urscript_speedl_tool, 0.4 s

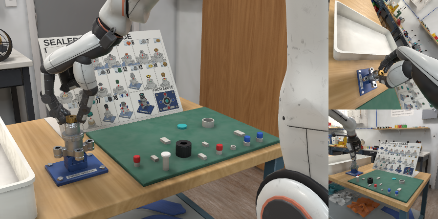R -205 266 747, -4 99 13, -98 -7 17, 18, tips 18 47 176, 34 86 178, 9 86 177, -14 62 79, -31 59 72. Base. Camera 406, 0 32 95, 100 0 0

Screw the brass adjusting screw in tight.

speedl(in_tool([0.000, 0.001, 0.000, 0.02, 0.00, 0.09]), a=5)
rq_move(249)
set_thumb([0.005, 0.002, -0.003])
set_index([-0.001, -0.005, -0.001])
set_middle([0.000, 0.000, 0.000])
set_ring([0.000, 0.000, 0.000])
set_little([0.000, 0.000, 0.000])
set_base([0.000, 0.000, 0.000])
